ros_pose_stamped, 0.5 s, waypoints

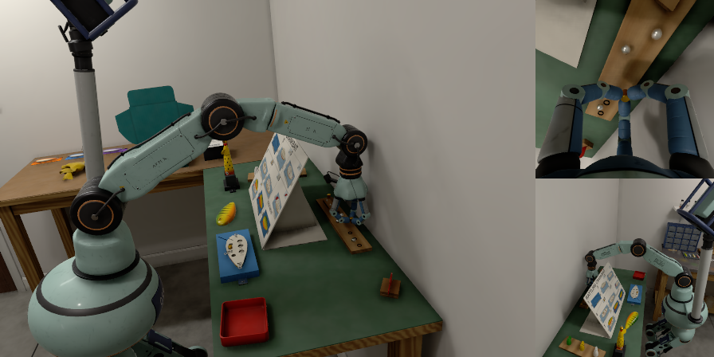R 628 -12 37, 0 0 -100, 100 -7 0, 8, tips 0 -12 132, 11 6 132, -10 5 132. Base. Camera 238 -937 625, 15 91 -40, 97 -21 -10
pose: {position: {x: 0.6277, y: -0.0122, z: 0.0375}, orientation: {x: 0.730, y: 0.684, z: 0.000, w: 0.001}}
gripper: {position: 0.0080}
thumb: {thumb_x: 0.0000, thumb_y: -0.0118, thumb_z: 0.1319}
index: {index_x: 0.0111, index_y: 0.0062, index_z: 0.1320}
middle: {middle_x: -0.0101, middle_y: 0.0054, middle_z: 0.1322}
base: {forward: 0.0000, left: 0.0000, turn_left: 0.000}

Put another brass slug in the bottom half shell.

pose: {position: {x: 0.5582, y: -0.0830, z: 0.0557}, orientation: {x: 0.640, y: 0.768, z: 0.012, w: -0.014}}
gripper: {position: 0.0000}
thumb: {thumb_x: 0.0000, thumb_y: -0.0094, thumb_z: 0.1302}
index: {index_x: 0.0067, index_y: 0.0045, index_z: 0.1294}
middle: {middle_x: -0.0063, middle_y: 0.0037, middle_z: 0.1299}
